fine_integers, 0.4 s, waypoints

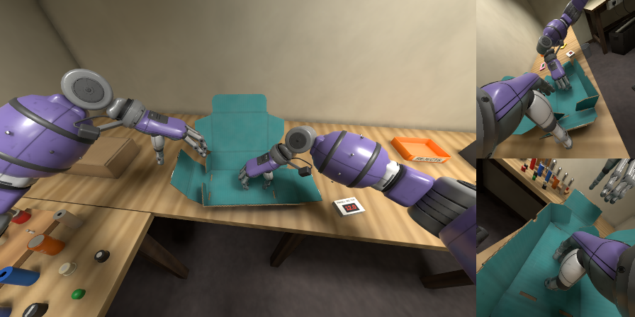R 472 -61 18, 0 0 -100, 1 100 0, 45, tips 16 17 125, 21 77 125, 4 77 125, -12 77 121. L 469 153 163, 2 -8 -100, -21 97 -8, 96, tips 15 12 123, 21 -106 124, 4 -106 125, -13 -107 122. Base. Head 0 46. Camera 161 0 475, 69 0 -72, 0 -100 0
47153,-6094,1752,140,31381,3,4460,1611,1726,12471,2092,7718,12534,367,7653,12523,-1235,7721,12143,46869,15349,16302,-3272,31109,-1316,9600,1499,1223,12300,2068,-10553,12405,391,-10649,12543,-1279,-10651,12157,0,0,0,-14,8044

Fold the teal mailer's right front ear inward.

47073,-6125,4771,44,31426,223,4030,1212,2226,12378,2169,7873,12577,352,7668,12535,-1238,7703,12140,46861,14357,16043,-3093,30873,-1214,9155,1500,516,12402,2068,-9653,12505,391,-9949,12543,-1279,-9956,12155,0,-2,-1,2,8038
